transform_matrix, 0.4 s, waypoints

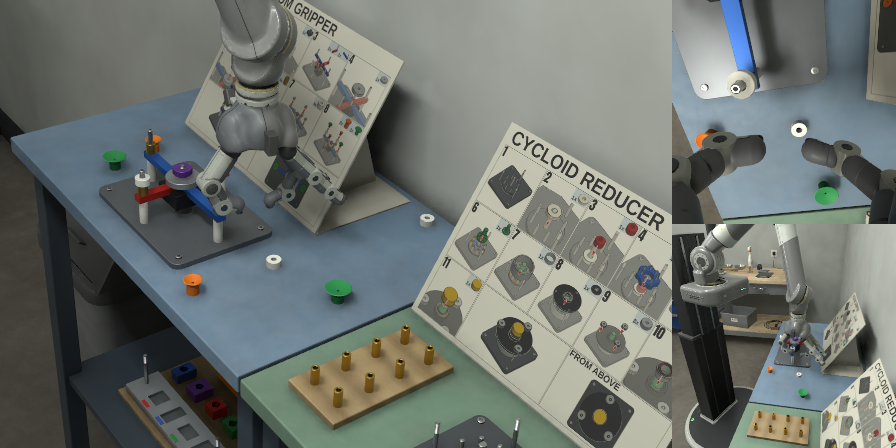R 516 9 94, -1 0 -100, 99 15 -1, 30, tips 0 -28 158, 30 121 160, 0 26 161, -30 122 159. Camera 224 -1316 962, 25 80 -55, 96 -27 5
matrix: -0.154 0.988 -0.015 0.516 0.988 0.154 0.000 0.009 0.002 -0.015 -1.000 0.094; gripper: 0.030; thumb: 0.000 -0.028 0.158; index: 0.030 0.121 0.160; middle: 0.000 0.026 0.161; ring: -0.030 0.122 0.159

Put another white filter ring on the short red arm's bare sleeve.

matrix: -0.116 0.993 0.003 0.543 0.993 0.116 0.000 -0.013 0.000 0.003 -1.000 0.051; gripper: 0.031; thumb: 0.000 -0.028 0.157; index: 0.030 0.126 0.156; middle: 0.000 0.025 0.160; ring: -0.030 0.126 0.156
